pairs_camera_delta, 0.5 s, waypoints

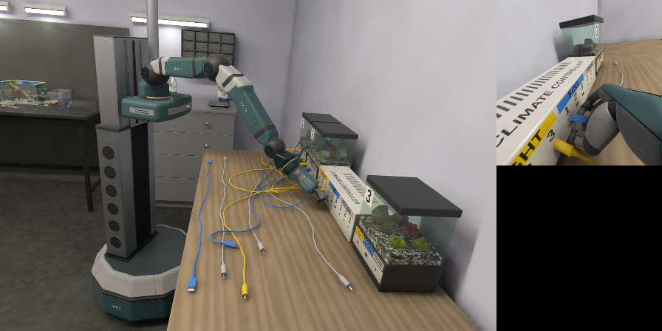R 252 109 1077, 67 63 39, 12 43 -90, 3, tips 16 34 106, 18 59 110, 7 45 63. Base. Camera 491, 8 -93 -35

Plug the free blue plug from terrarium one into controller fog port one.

position x=+10 y=+1 z=+1 rotation rx=-3.8 ry=-1.8 rz=-2.1 grip=-3 thumb thumb_x=+5 thumb_y=+22 thumb_z=-16 index index_x=+6 index_y=-26 index_z=-20 middle middle_x=+0 middle_y=+0 middle_z=+0 | base forward=+0 left=+0 turn_left=+0.0
